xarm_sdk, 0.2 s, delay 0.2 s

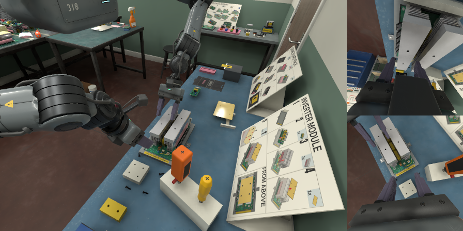R 354 -176 169, 18 49 -85, 94 -34 0, 50. L 342 18 115, 1 -53 -85, 100 1 0, 53. Base. Camera 579 -473 584, -29 70 -65, 91 41 4
right.set_servo_cartesian([354.2, -176.1, 169.5, 179.7, -31.9, 70.1])
right.set_gripper_position(452)
left.set_servo_cartesian([341.7, 17.7, 114.8, -179.9, 31.9, 90.9])
left.set_gripper_position(479)
base.move(0.0, 0.0, 0.0)

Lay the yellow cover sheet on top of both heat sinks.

right.set_servo_cartesian([354.0, -176.0, 169.4, 179.7, -31.8, 70.1])
left.set_servo_cartesian([364.0, 70.0, 128.8, -176.5, 32.4, 120.8])
left.set_gripper_position(524)
base.move(0.1, 0.1, 0.0)
